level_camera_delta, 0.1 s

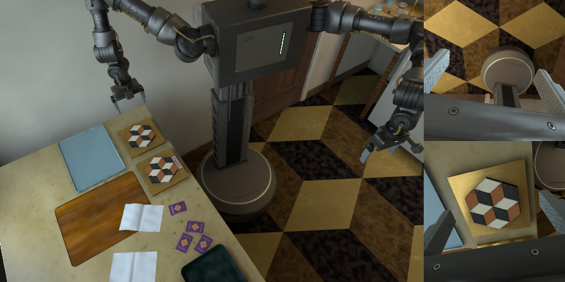R -378 953 923, 0 100 0, 85 0 53, 110. L 580 902 611, 0 100 0, -94 0 -34, 110. Base. Camera 1108, -2 80 60, 100 2 0

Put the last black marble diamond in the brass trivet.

done
